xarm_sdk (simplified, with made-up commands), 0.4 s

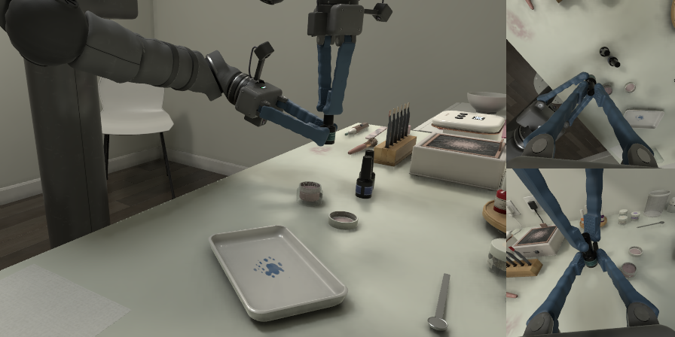R 621 50 99, 94 0 -34, 0 -100 -1, 26. L 628 50 148, 0 0 -100, 68 -73 0, 12. Camera 857 -649 264, -45 84 -31, 88 48 2
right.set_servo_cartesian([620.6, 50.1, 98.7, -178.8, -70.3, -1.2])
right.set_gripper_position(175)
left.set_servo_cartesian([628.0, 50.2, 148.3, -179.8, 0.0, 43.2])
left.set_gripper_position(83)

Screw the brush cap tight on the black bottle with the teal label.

right.set_servo_cartesian([620.9, 49.9, 98.5, -178.7, -70.1, -1.3])
right.set_gripper_position(0)
left.set_servo_cartesian([628.0, 50.1, 149.2, -179.9, 0.0, 40.6])
left.set_gripper_position(2)
